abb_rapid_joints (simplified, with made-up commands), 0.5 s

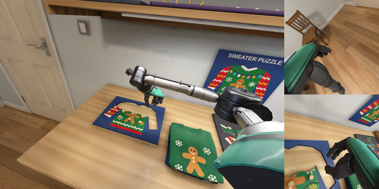R joints 76 62 -69 103 46 -114 120, 502 -388 111, 2 -3 -100, 3 -100 3, 22, tips 15 29 124, 24 65 126, 6 66 125, -10 40 66, -22 39 60. L joints -16 36 65 132 54 -99 8, 300 520 166, 1 -1 -100, -91 -41 0, 96, tips 15 12 123, 21 -106 124, 4 -106 125, -13 -107 122, -28 -104 102. Torso joints 225. Base. Head -34 27. Camera 142 -51 495, 66 -50 -56, -55 -83 8
T_ROB_R: MoveAbsJ [75.9,61.6,-69.2,103.3,46.4,-114.2,119.9], v10, fine, tool0;
T_ROB_R: g_MoveTo 21.9;
T_ROB_R: Set_thumb [15.0,28.5,124.3];
T_ROB_R: Set_index [24.2,65.2,125.9];
T_ROB_R: Set_middle [6.2,65.6,124.9];
T_ROB_R: Set_ring [-9.6,40.0,65.9];
T_ROB_R: Set_little [-21.6,39.3,59.7];
T_ROB_L: MoveAbsJ [-16.1,35.6,65.0,131.9,53.8,-99.4,8.3], v10, fine, tool0;
T_ROB_L: g_MoveTo 96.0;
T_ROB_L: Set_thumb [15.1,12.0,123.1];
T_ROB_L: Set_index [21.1,-105.7,124.2];
T_ROB_L: Set_middle [4.0,-106.2,125.3];
T_ROB_L: Set_ring [-12.5,-106.9,121.5];
T_ROB_L: Set_little [-28.1,-104.4,102.2];
Set_torso [225.3];
Set_base [0.0,0.0,0.0];
Set_head [-34.1,26.9];

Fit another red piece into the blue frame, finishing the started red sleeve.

T_ROB_R: MoveAbsJ [66.8,93.2,-66.3,123.7,55.0,-103.2,122.7], v400, fine, tool0;
T_ROB_R: Set_thumb [14.9,28.6,124.2];
T_ROB_R: Set_index [24.2,65.3,125.9];
T_ROB_R: Set_ring [-9.6,40.0,65.7];
T_ROB_R: Set_little [-21.4,39.0,58.9];
T_ROB_L: MoveAbsJ [-16.1,35.5,65.0,131.9,53.7,-99.4,8.3], v10, fine, tool0;
Set_base [0.0,-0.1,0.0];
